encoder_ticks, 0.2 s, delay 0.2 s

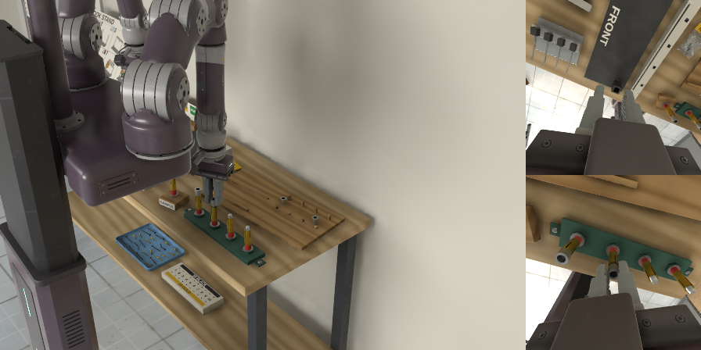R joints -39 54 29 102 -2 -6 8, 290 1 850, 0 0 -100, 55 -84 0, 16. L joints 42 24 42 95 0 20 -22, 320 421 982, 0 0 -100, 34 -94 0, 27. Torso joints 848. Base. Camera -435 -1180 1749, 51 69 -52, 80 -60 0
1602,2667,2381,3212,2023,1981,2140,16,2523,2320,2526,3123,2045,2272,1801,27,848,0,0,2048

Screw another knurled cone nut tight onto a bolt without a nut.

1601,2654,2402,3202,2040,1980,2685,0,2523,2319,2526,3124,2045,2272,1802,27,848,0,0,2048
